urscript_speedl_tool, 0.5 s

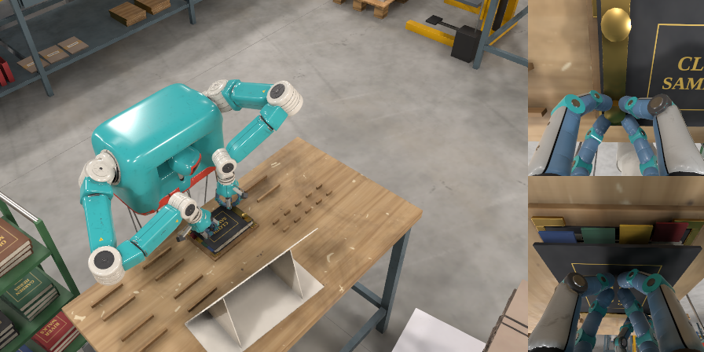R -246 1438 1184, 30 91 28, -6 -28 96, 9, tips 0 -11 123, 12 0 123, 0 11 123, -12 0 123. L -185 1438 1301, 0 100 1, 2 1 -100, 17, tips 0 13 122, 14 0 121, 0 -17 122, -18 0 123. Base. Camera 1494, -3 71 71, 100 4 0

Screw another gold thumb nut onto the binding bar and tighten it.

speedl(in_tool([0.000, 0.000, 0.000, 0.00, 0.00, 0.00]), a=5) # right
rq_move(225) # right
set_thumb([0.000, -0.001, 0.003]) # right
set_index([0.000, 0.000, 0.000]) # right
set_middle([0.000, 0.000, 0.000]) # right
set_ring([0.000, 0.000, 0.000]) # right
speedl(in_tool([-0.003, 0.002, 0.001, -0.01, 0.00, 1.52]), a=5) # left
rq_move(253) # left
set_thumb([0.000, 0.000, 0.001]) # left
set_index([-0.002, 0.000, -0.001]) # left
set_middle([0.000, 0.002, -0.002]) # left
set_ring([0.000, 0.000, 0.001]) # left
set_base([0.000, 0.000, 0.000])
